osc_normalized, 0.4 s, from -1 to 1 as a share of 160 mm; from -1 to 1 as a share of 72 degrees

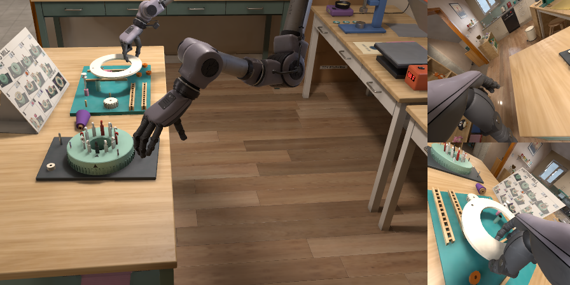R 327 -560 123, 1 0 -100, 98 19 1, 22, tips 14 21 124, 23 71 126, 5 44 63, -12 43 55, -28 40 51. L 592 425 327, 0 0 -100, -100 0 0, 96, tips 15 12 123, 26 -105 124, 5 -106 125, -16 -106 122, -40 -102 103. Base. Camera 944 1308 947, -41 -73 -55, -88 48 3

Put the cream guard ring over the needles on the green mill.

[-0.024, 0.268, 0.071, 0.006, -0.006, 0.367, 0.86, 0.000, 0.000, 0.000, 0.000, 0.000, 0.000, 0.000, 0.000, 0.000, 0.000, 0.000, 0.000, 0.000, 0.000, 0.000, 0.000, 0.000, 0.000, 0.000, 0.000, 0.000, -1.00, 0.000, 0.000, 0.000, 0.000, 0.000, 0.000, 0.000, 0.000, 0.000, 0.000, 0.000, 0.000, 0.000, 0.000, 0.000, 0.000, 0.000, 0.000]
